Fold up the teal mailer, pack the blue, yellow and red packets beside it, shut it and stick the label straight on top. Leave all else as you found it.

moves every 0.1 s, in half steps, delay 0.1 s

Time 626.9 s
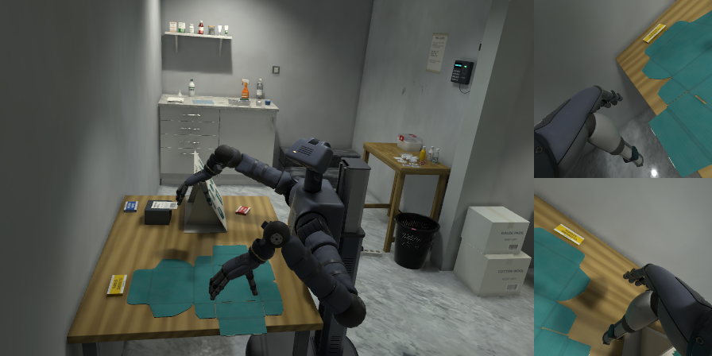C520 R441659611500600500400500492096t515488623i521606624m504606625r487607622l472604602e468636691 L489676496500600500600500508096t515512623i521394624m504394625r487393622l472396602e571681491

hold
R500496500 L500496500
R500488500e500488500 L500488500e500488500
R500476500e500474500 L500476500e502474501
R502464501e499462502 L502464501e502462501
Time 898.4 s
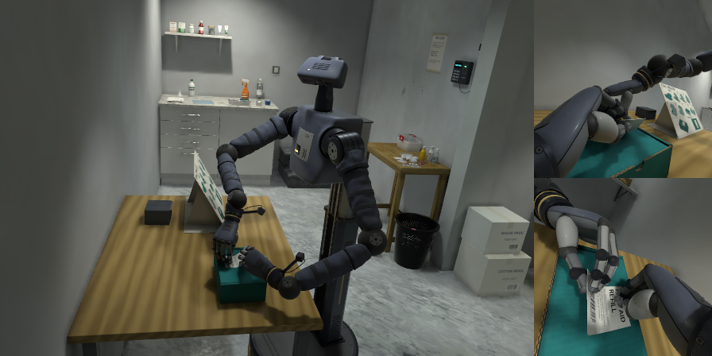C520 R479693568504599488470489405000t514548622i521550625m504547623r488551622l472553609e464628672 L497685568467533588577564505000t515460624i521447625m504449625r488451621l473450610e597654546

Rt506531480i498479489m500492497 Lt500503500i500496500m500496500r500496500l500496500
Rt505524485i499484492m500495498 Lt500504500i500495500m500495500r500495500l500495500
Rt503516491i500488495m500497500 Lt500513500i500489500m500487500r500486501l499484500
Rt503507495i501493497m501500501 Lt500515500i500490500m500487500r500488500l500485500
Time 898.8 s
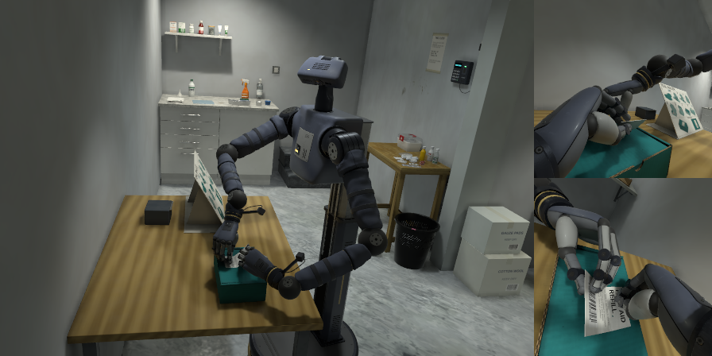C520 R480693568504599488470489405000t512548621i520550625m502547623r488551621l472553609e464628672 L497685568467533588577564505003t515463624i521443625m504445625r488448621l473447609e597654546

Rt501499499i502497500m500502502 Lt501515499
Rt499493501i498500500m500503503r500496500l500496500 Lt501510499r500493500l500494500
hold
Ri500499500m499504503 L504498497t503503500i500499500r500497500
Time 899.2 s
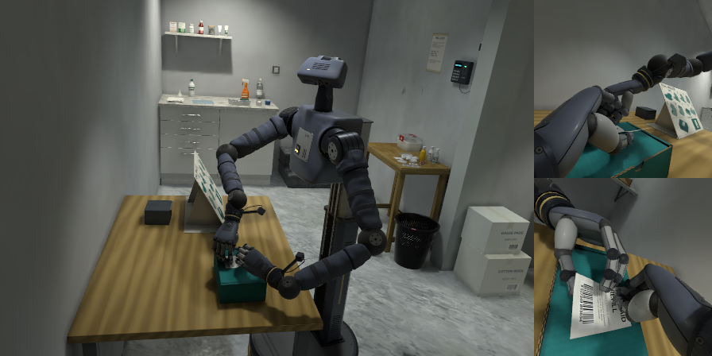C520 R480694568504599488470490405000t514545621i523549625m503547623r487550622l472552610e464628672 L497685568467533588577564505030t513478623i521434625m504433625r488435621l473432610e597654546

Ri501500500 L510494498t504501501
L517490502t505500501
Rt500497500i500504501m498506504r500503500l500504500 L525486504t506499501
Rt500503499i499501501m499505503 L535486503t506498501
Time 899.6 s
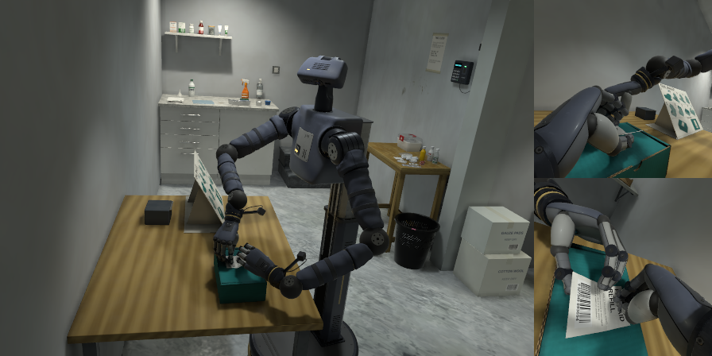C520 R480694567503599488470490405000t514543621i523547625m504545622r487548621l472549609e464628672 L498684568466533588577564505032t512479624i521433625m504432625r488432622l472430610e599653546

Rt501504499i499500500m499504503 L541488499t507498501
Rt501506499i499498499m500503502 L530494498t502496500
Rt501506499i498496498m500502501 Lt498496500
Rt502507499i498495498m500501501
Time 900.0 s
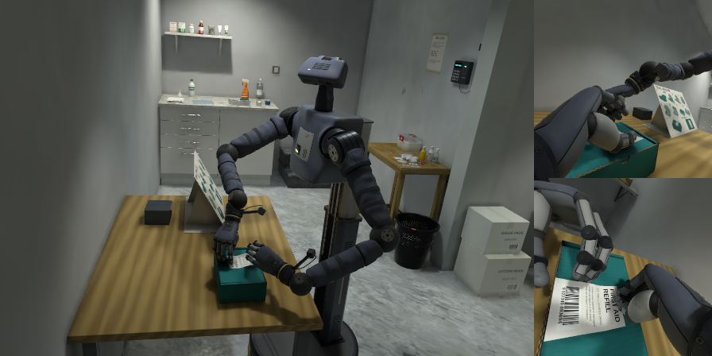C520 R480694568504599488470490405000t514545620i523549625m503547623r487551622l472553609e464628672 L506682569466533588577564505029t518477624i521433625m504432625r488432622l472430610e606649545

Rt502508498i498494498
Rt501502500r500496500l500496500
Rt501501501i499497499m501502502r500499500l500499500
Rt502502500m501501502l501501500 L496502495
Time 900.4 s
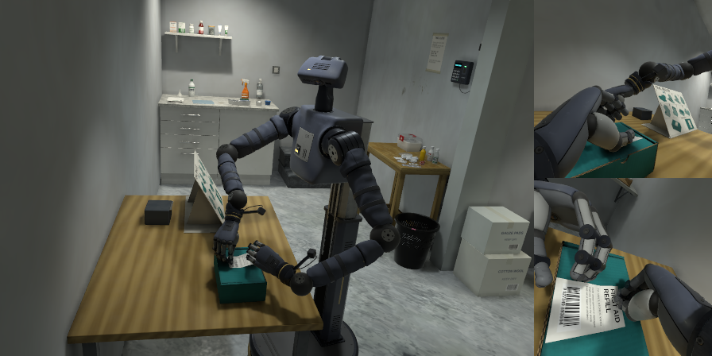C520 R480694568504599488470489405000t514546621i522549625m503547623r487551622l472552610e464628672 L506682569467533588577564505026t515474624i521433625m504432625r488432622l472430610e606649545

Rt502504499i498496498m501501501r500501500 L494504494
Rt502505499i498494498
Rt502506498i498493497
Rt502507498i498492497m500500501
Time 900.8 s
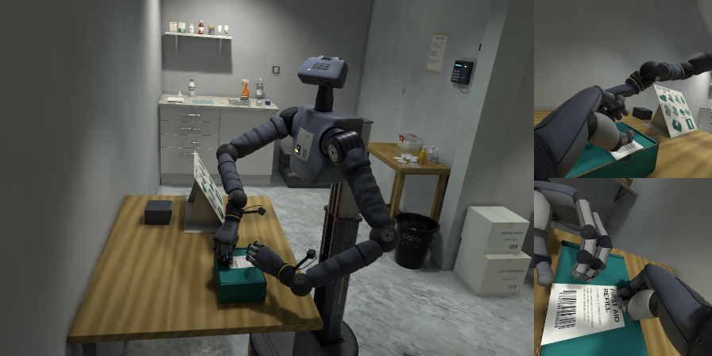C520 R480694568504599488470490405000t514547622i522551626m504547623r487550621l473553610e464628672 L506682568467533588577564505026t515474624i521433625m504432625r488432622l472430610e605650545

Rt502508497i498491496m500499500
R494520506t502509497i498490496 L494502486494500499500
R494504506t502510496 L486502463483500498500
R502490505503504499500t503510495i498488495m500498499 L479502441473500495500
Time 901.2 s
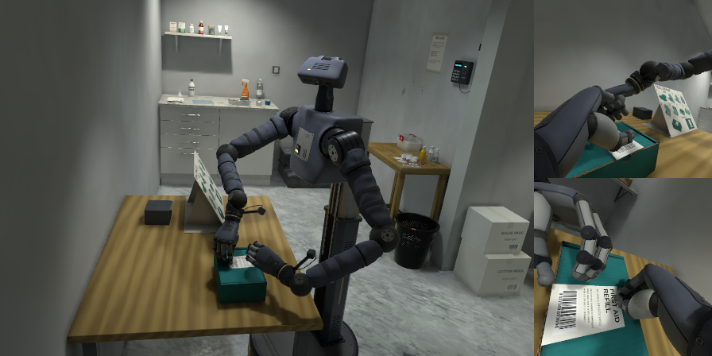C520 R480693568504599488470490405000t514548622i522552626m504548624r487551622l473553610e464628672 L506682567467534588577564504026t515474624i521433625m504432625r488432622l472430610e605649545

R517484507t503511495 L479502437470500493500
R536484508t503512494i499487494m501496498e500498500 L480506440470500493500
R544494512t503513494 L482514440470500493500
R538504509t503511495i499488495 L483522450473500495500
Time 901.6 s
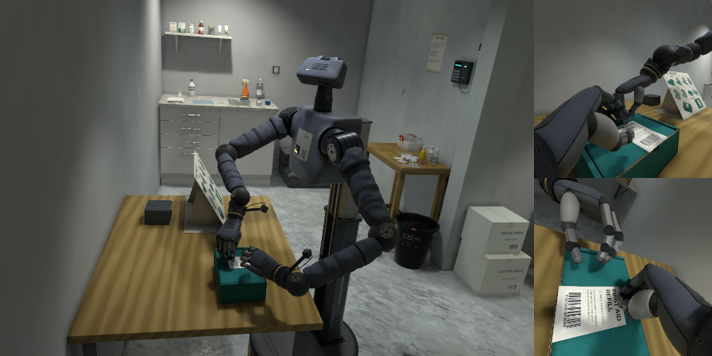C520 R483691569504599489468491406000t514548622i521552626m504549624r487551622l473553610e464628673 L501684554469553579580560491026t515474624i521433625m504432625r488432622l472430610e601643536

R523514503t501502499i498494498m500499500 L490534472
R511518501t500495501i499498500m499501501 L496538491
R502516501t500495501i499498500 L498534499
R499512502 L500522500
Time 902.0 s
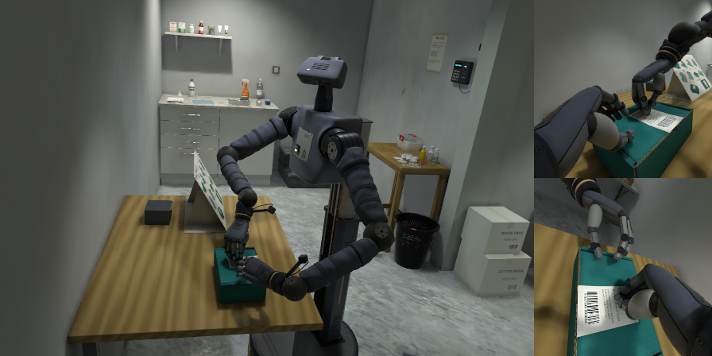C520 R489693570504599489468491406000t514547622i523552626m504549625r487551622l473553610e466630673 L499690547470562572581557485026t515474624i521433625m504432625r488432622l472430610e596643535

R493510501t500497500m499502501
R487510500
R482510500t500497500i500499500 Lt496505501
R479508500 L498506504t496506501
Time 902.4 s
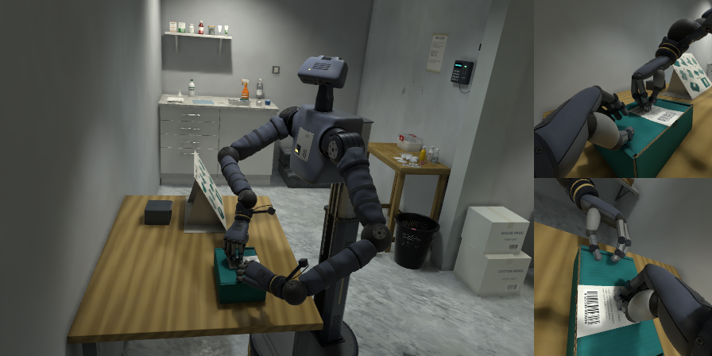C520 R488694570504599489468490406000t514544621i522551626m503547623r487550622l473553610e466631673 L499692547470562572581557485022t518469624i521433625m504432625r488432622l472430610e595645535

R479508500m499504503 Lt495507501
R482508500 Lt495508501
R487508500m499505503 Lt495509501
Lt495510501
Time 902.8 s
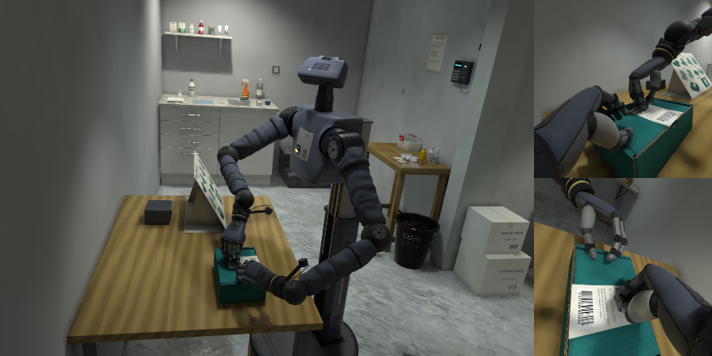C520 R486694570504599489468490406000t514544621i523551626m503546623r487550621l473553610e465630673 L499692547470562572581557484022t517469623i521433625m504432625r488432622l472430610e595645535

Lt495510502
Rt500498500 Lt494511502
R493510501 L499510502t494511502
R491514500 L500514500t494512502
R489516499t500498501 L500516500t493513502
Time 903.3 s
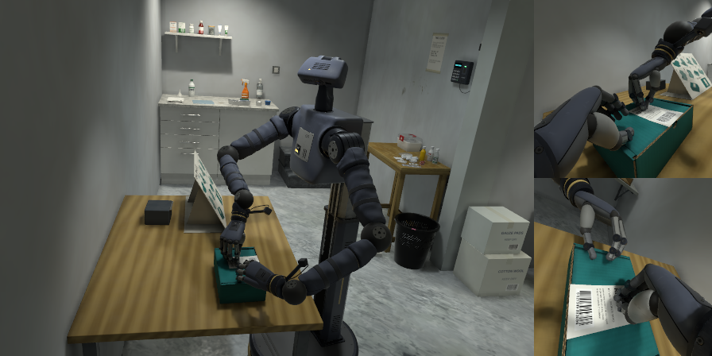C520 R485694570504599488468490406000t514543621i523551626m503546623r487550621l473553610e465630673 L499692547470562572581557484022t517470624i521433625m504432625r488432622l472430610e595645535

R485518499t500498501 L499516502t493514502
R480518499i500501500 Lt492516502
R476518498 Lt492517501
R476518498m498506503 Lt491518501
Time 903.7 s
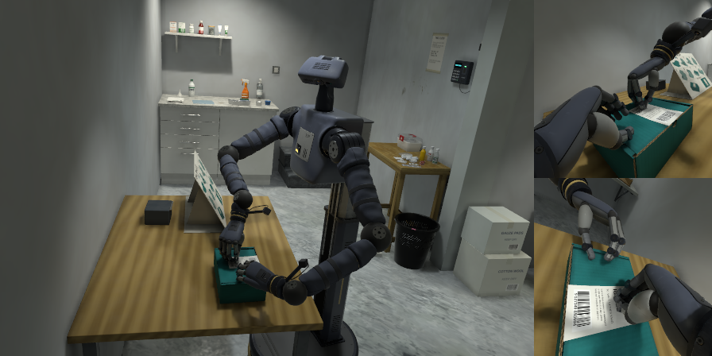C520 R485694569504599488469490406000t515543621i523550625m504546623r487550621l473553610e465630673 L499693547470562572581557485021t517469624i521433625m504432625r488432622l472430610e595645535

R476518498t500498500 Lt491519501
R478518499m498507504 Lt490520502
Lt490521502
R486518501 Lt490521502
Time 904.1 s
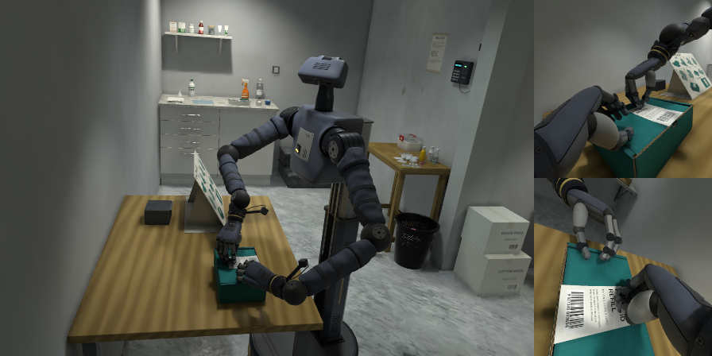C520 R482694568504599488469490406000t514543621i523550625m503546623r487550621l473553610e465629672 L499692547470562572581557485022t517470623i521433625m504432625r488432622l472430610e595645535

Rt500498501 Lt489522501
Lt489522501
R490510502 L500506500t489523501
R492496502e492486498 L500482500t489524501e517492498
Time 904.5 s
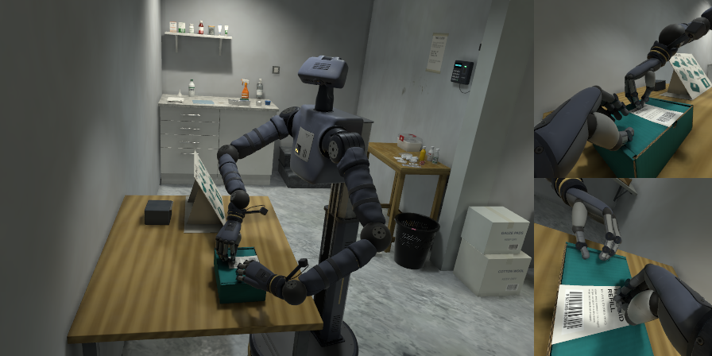C520 R482694568504599488469490406000t515542621i523550625m503546623r487550622l473553610e465629672 L499692547470562572581557485023t516471624i521433625m504432625r488432622l472430610e595645535

R511486506 L506458489
R549482510500498500500m499504502 L519440469
R582486516t502512495i499493498m501496498 L533432452t499501500
R593496520t504528486i498484492m502491495 L539438444t507485500
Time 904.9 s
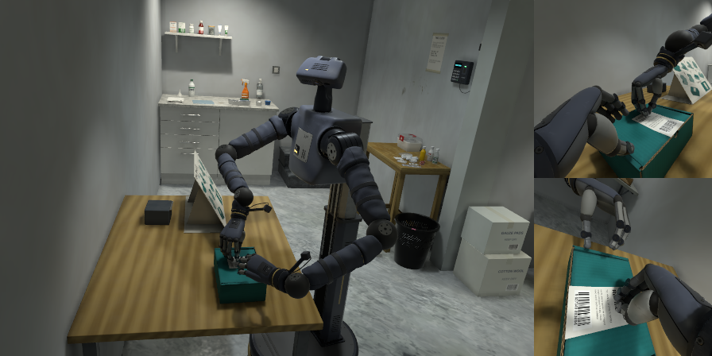C520 R488691570504599489469491405000t514541621i523551626m502552626r487551622l473553610e464628673 L501683542470563572581556485045t506493625i521433625m504432625r488432622l472430610e599640532

R579508517t506535478i497479488m502488493e520526492 L539446439t508482500
R545518508t506526485i500482491m501493496 L538450437500500500500t507485499
R517524502t506517490i505486494m502495497 L530460448
R504524502t504508495i504491497m502497499 L517480473
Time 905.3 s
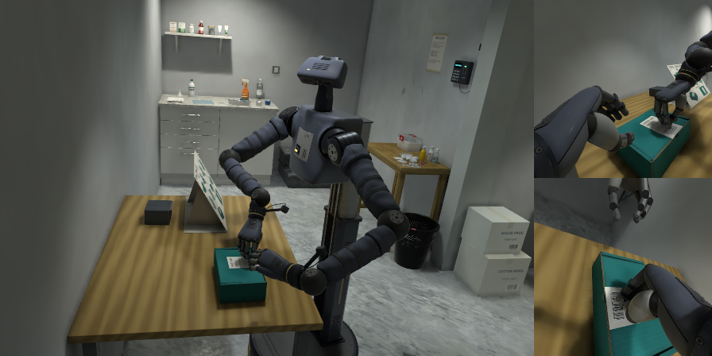C520 R501693573504599489469490405000t512548619i518552625m502549625r487551622l473553610e468633672 L510671530470563572581557485028t514475625i521433625m504432625r488432622l472430610e604630527

R501518503t502499499i502496500m501499500
R502516505503500499500t499486505i498506503m500503502 L499500502
R498508504t499487504m500503502
R495490502i501505502
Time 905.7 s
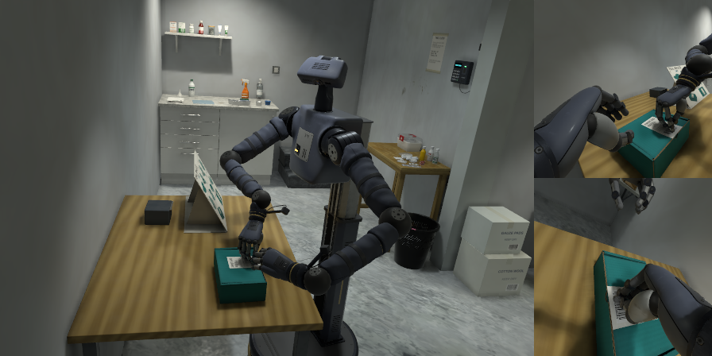C520 R502694573504599488469490405000t514551616i523548625m503548624r487551622l473553610e469635672 L511669528470563572581557484026t515474624i521433625m504432625r488432622l472430610e605627526

R493480501t499488503
hold
R499494502i501503501
Rt500501500i499497499m500499499
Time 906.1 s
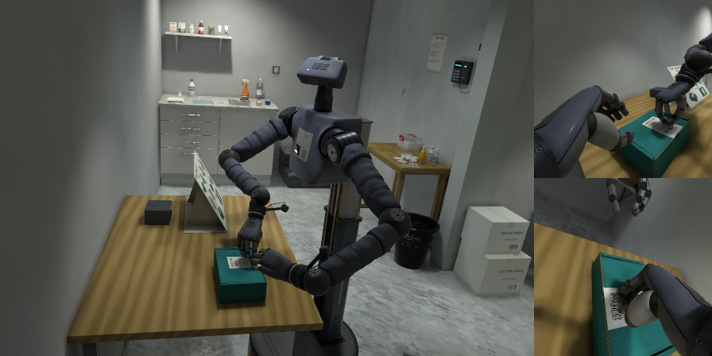C520 R501691573504599489469491405000t514541619i524553626m503550625r487551622l473553610e468633672 L511670528470562572581557485026t515474624i521433625m504432625r488432622l472430610e605627526

Rt503520493i498487495m501494497
Rt500492503i499500500m501501500
Rt500489504i499504501
Rt499490504 L502500501
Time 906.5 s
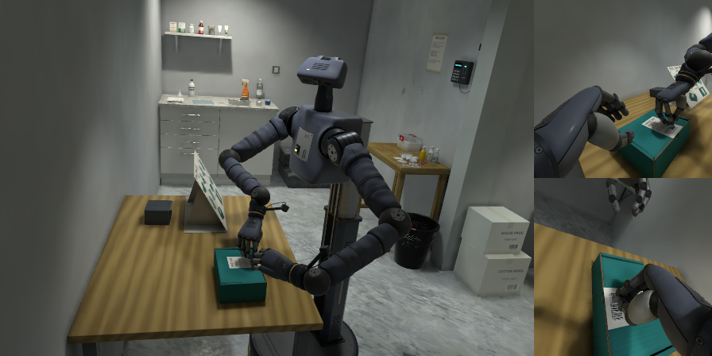C520 R501691573504599489469491405000t514543619i525550626m504549625r487551622l473553610e468633672 L511670528470562572581557485026t515474624i521433625m504432625r488432622l472430610e605627526

Rt500495502i499502500
Ri499500500
Rt501500501i499499500
Rm500499500
R497500501t501499501i499504500m500509500r500510500l499506500 L501500503t500504500i500495500m500496500r500495500l500495500
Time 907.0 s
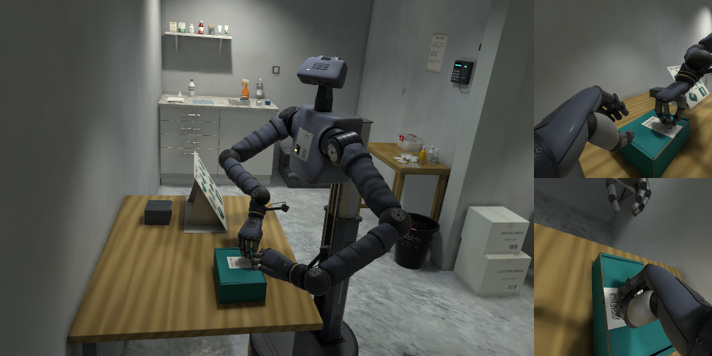C520 R501691573504599489469491405003t514534623i522553626m504551625r487551622l473553610e468633672 L511670528470562572581557485026t515474624i521433625m504432625r488432622l472430610e605627526

R472494494503494499500t500490501i499516500m500517500r500518501l499517500 Lt500513500i500487500m500487500r500488500l501488499
R441488487507486499500t500482501i500523500m500521501r500526501l499522500e472448492 Lt500521500i500479500m500481500r500480500l500483500
R421490483509484500500t500483501i499521499m500515500r501519500l500518500 Lm500483500r500482500l501486500
R418496484509484500500i500514498m500513500l501512500 L498500499r500489500
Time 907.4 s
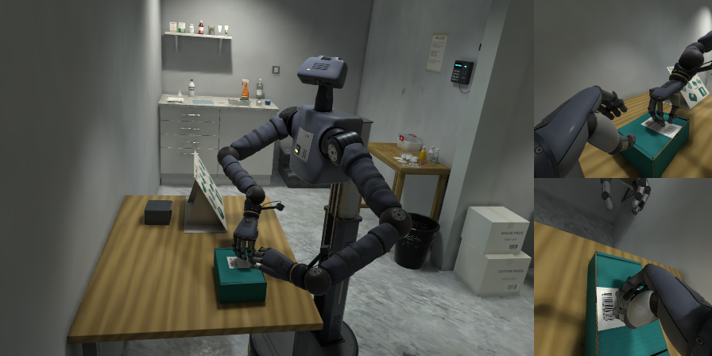C520 R495690572505600492474494404024t514526624i521564627m504566625r487567623l472568610e465628671 L511669528470562572581557485049t515485624i521421625m504421625r488421622l473419610e605627526

R432500487507486499500r500504499l501507499 Ll500496499
R451502490502486501500m500505500 Ll500497499
R472508494i500501500
R485512499
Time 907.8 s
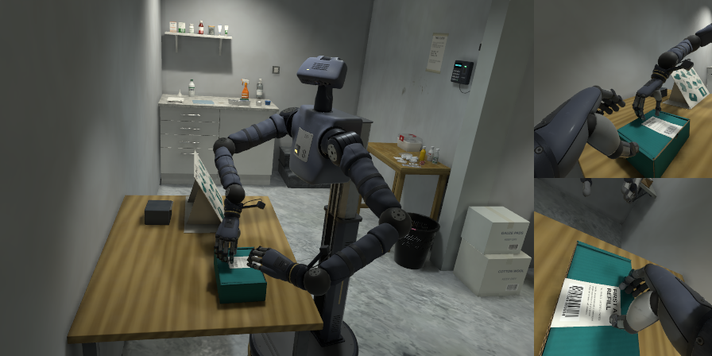C520 R481690569505600497484498401048t514515625i521578625m504578625r487578622l473580609e462619669 L511669528470562572581557485069t515495624i521411625m503411625r488410622l473410609e605627526

R497516501
R502518501
R500518500
R500518500
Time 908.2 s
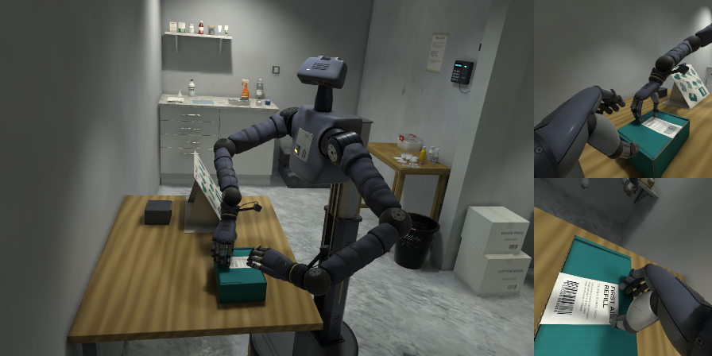C520 R479693569505600497485498401048t514515625i521578625m504578625r487579622l473581609e462621669 L511669528470562572581557485069t515495624i521411625m503411625r488410622l473408608e605627526

R499520502t501501500
R499518502
R501504503501498498500t501502500e496492503
R507488504500496500500t502502500
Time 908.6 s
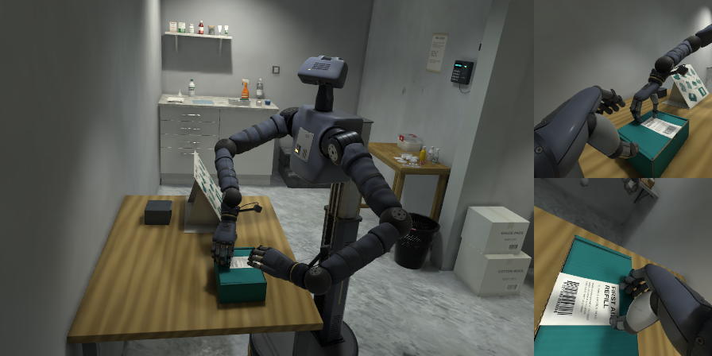C520 R479693568505600497485498401050t514514624i521578625m504578625r487579622l473581609e463621668 L511669528470563572581557484069t515495624i521411625m503411625r488410622l473408608e605627526

R528484508498490499500
R546490511498484499500t501500500
R540506510t499500500
R520518504500496500500
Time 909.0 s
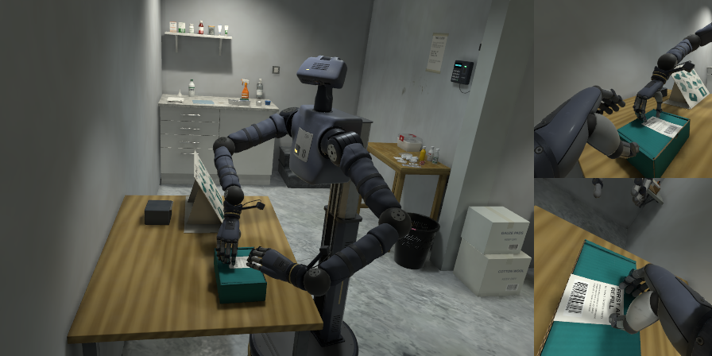C520 R484691570505600498492498400048t516516624i521578625m504579625r487579622l473581609e462619669 L511670528470562572581557485069t515495624i521411625m503411625r488410622l473408608e605627526

R504522500
R498518499
R499518502
R499516502t500501500
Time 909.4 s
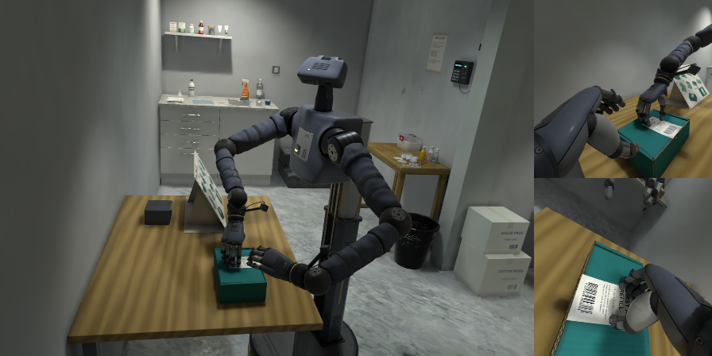C520 R487693570505600497494498400048t515514624i521578625m504577625r487579622l473581609e463621668 L511669528470562572581557485069t515495624i521411625m503411625r488410622l473408608e605627526

R501502503500498500500m500502501
R507486504500494500500
R526484507498486499500e492482498
R544488510498478499500
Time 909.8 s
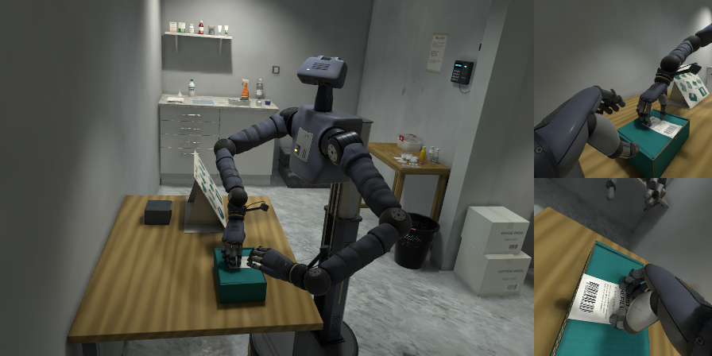C520 R488693570505600498496498400049t515515624i521578625m504579625r487579622l473581609e462620669 L511670528470562572581557485069t515495624i521411625m503411625r488410622l473408608e605627526

R540506510500484500500m500499500
R520516504
R504522500
R500520500
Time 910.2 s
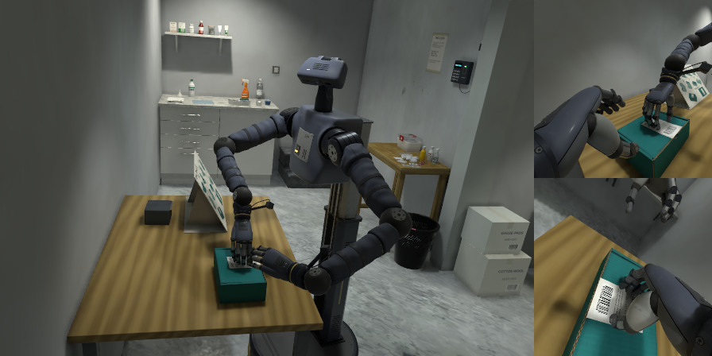C520 R495693572505600498506498400048t515515624i521578625m504579625r487579622l473581609e462620668 L511669528470562572581557485069t515495624i521411625m503411625r488410622l473408608e605627526

R498518504
R498516504
R501502503501498498500m500501500
R506486506501494498500
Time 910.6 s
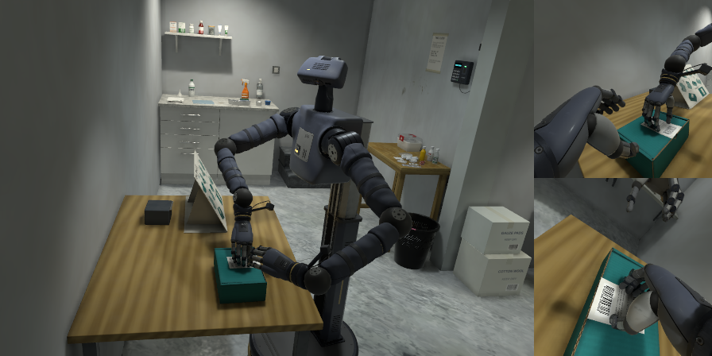C520 R495694572505600498506498400048t515515624i521578625m504578625r487579622l473581609e463620667 L511669528470563572581557484069t515495624i521411625m503411625r488410622l473408608e605627526

R526482507501486498500
R544488510500478500500
R538506509500482500500
R518518505500490500500
